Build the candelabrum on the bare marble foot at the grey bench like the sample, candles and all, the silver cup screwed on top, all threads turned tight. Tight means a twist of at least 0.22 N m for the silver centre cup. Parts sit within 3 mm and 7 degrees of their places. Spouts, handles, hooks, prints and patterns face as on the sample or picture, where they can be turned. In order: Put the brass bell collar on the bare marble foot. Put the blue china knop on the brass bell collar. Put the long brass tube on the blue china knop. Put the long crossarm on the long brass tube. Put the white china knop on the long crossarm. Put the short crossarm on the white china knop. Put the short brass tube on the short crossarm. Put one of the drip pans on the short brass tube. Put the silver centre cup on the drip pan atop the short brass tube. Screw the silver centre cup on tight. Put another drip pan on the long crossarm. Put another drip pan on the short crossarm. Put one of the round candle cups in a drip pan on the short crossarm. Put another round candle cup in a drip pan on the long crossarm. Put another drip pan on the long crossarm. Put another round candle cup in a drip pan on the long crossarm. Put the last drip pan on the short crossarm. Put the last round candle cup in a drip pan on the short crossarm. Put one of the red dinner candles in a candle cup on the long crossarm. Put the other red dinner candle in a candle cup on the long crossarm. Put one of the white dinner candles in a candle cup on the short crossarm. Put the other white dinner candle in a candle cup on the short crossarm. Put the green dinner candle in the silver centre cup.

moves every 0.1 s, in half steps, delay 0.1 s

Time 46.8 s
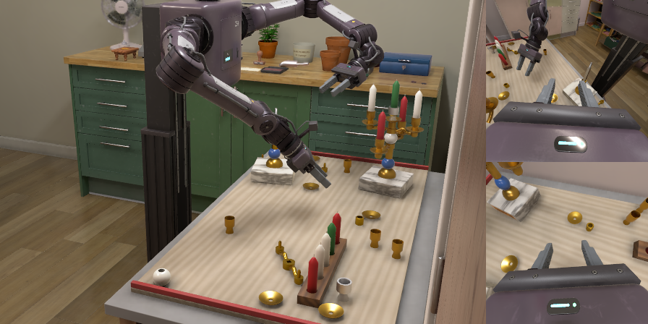C520 R564652634571571502503500400057e463563590 L571602707426546450444500583046e564539798

L508492499
hold
hold
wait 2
L496500501
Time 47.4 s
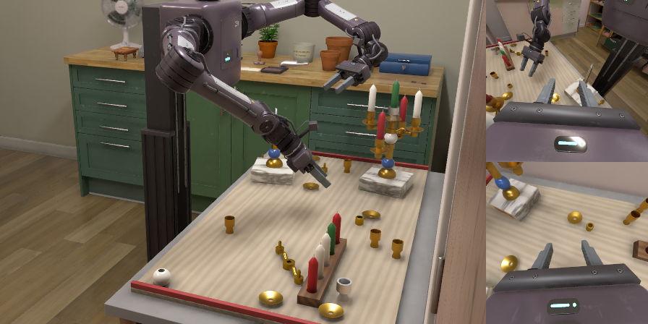C520 R563652634571571502503500400057e463563590 L573601706426545450444500583046e565539797

L496500500
hold
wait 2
B497499500
B488495500
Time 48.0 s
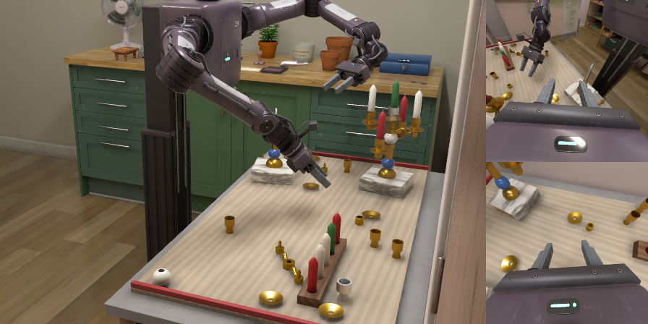C520 R563652634571571502503500400057e463563590 L572601706426545450444500583046e564539797

B475490501
B463486501
B453482501
B446480501
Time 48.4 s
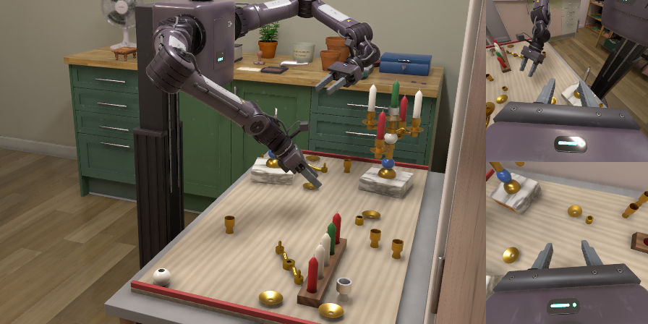C520 R551653635570571502503500400057e447563590 L560601707426545449444500583046e548539798

B443478501
L502502499 B445479501
B449480502
B455483501
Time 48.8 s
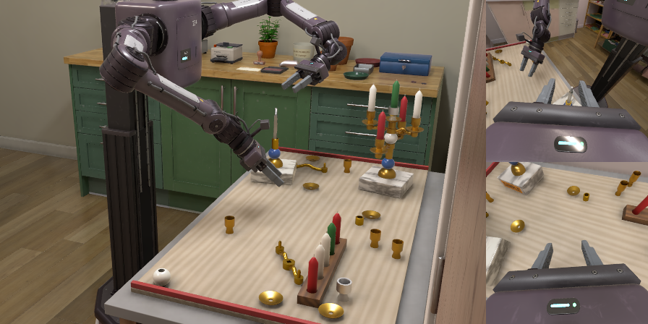C520 R524652635571571503503500400057e422563590 L532601707427545449443500582046e522539797

B464486501
B476491501
B488496500
hold
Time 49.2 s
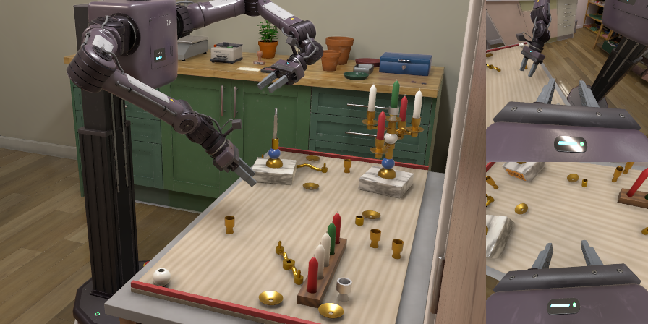C520 R509652635571570503504500400057e410563590 L517601707427545449443500582046e509539797

hold
hold
hold
hold
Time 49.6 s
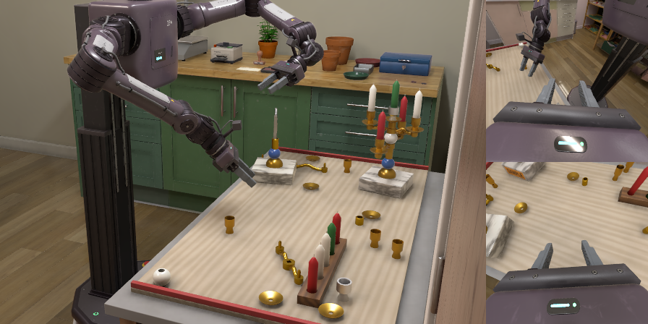C520 R510653635570571503504500400057e410563590 L519602707426545449443500582046e510539798

hold
hold
hold
hold
